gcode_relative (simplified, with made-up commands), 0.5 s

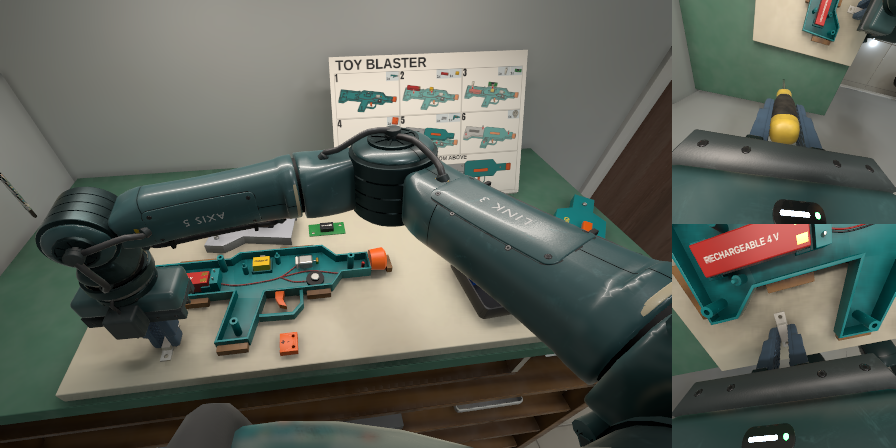R 393 124 40, -1 0 -100, -22 -98 0, 12. L 586 277 300, 1 0 -100, -98 21 -1, 29. Base. Head -19 43. Camera 108 -27 460, 69 -24 -68, -33 -95 0

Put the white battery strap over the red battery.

T1 G91 G1 X0.1 Y0.1 Z11.2 A0.0 B0.0 C0.0 S0.0
T2 G91 G1 X0.0 Y0.0 Z0.0 A0.0 B0.0 C0.0 S0.4
